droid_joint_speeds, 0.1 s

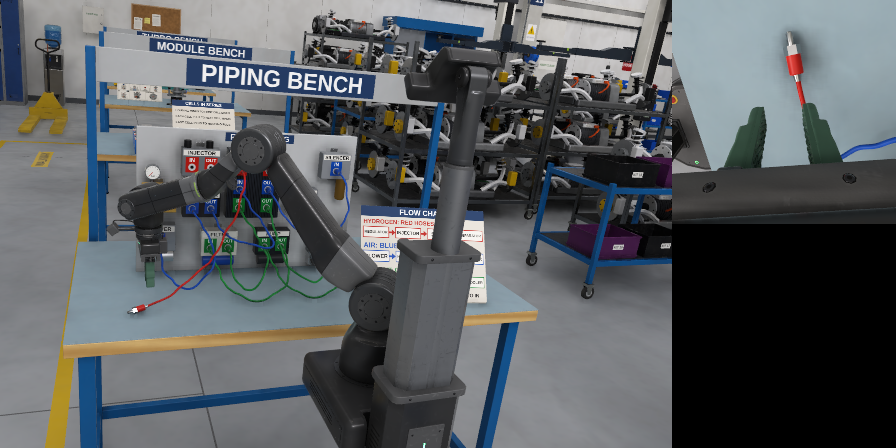R joints -55 53 60 -1 69 -35, 471 471 103, 0 -3 -100, 100 2 0, 30. Torso joints 490. Base. Camera -1024 575 753, 88 -37 -30, -35 -93 11

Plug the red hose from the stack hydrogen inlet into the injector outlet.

[0.06, -0.01, 0.08, 0.13, -0.25, -0.07, 0.72, 0.000, 0.000, 0.000, 0.00]
